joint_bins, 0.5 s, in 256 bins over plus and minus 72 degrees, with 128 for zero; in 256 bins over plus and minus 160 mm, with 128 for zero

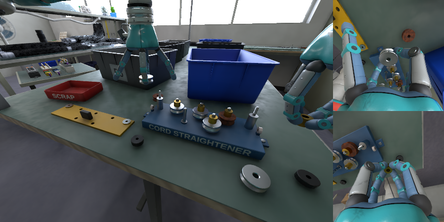R joints 87 45 -77 115 90 -84 -117, 386 -110 102, 0 1 -100, -91 -42 0, 10, tips 0 -12 122, 11 0 122, 0 12 122, -13 0 123. L joints 70 54 -58 103 -96 95 87, 466 217 102, 0 -1 -100, 90 43 -1, 32, tips 0 24 122, 85 0 117, 0 -22 122, -79 0 120. Torso joints 361. Base. Head 22 32. Camera 161 33 213, 78 31 -54, 37 -93 0

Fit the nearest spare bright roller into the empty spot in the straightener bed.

128 128 128 128 128 128 128 0 128 128 128 128 128 128 128 128 128 128 128 128 136 105 122 134 126 131 131 35 128 128 128 128 128 128 128 128 128 129 128 129 128 128 128 128 128 128
